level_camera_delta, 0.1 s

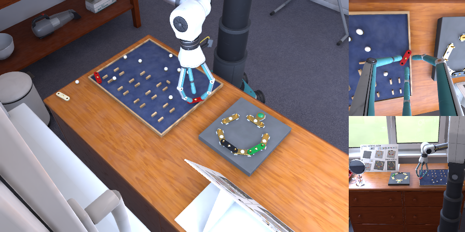R 51 797 736, 10 99 -9, 21 -11 -97, 35, tips 0 -24 200, 21 12 200, -21 12 199. Base. Camera 837, -2 78 63, 100 3 0

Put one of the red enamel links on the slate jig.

R501504500500500500499t500500500i500500500m500500500 B500500500
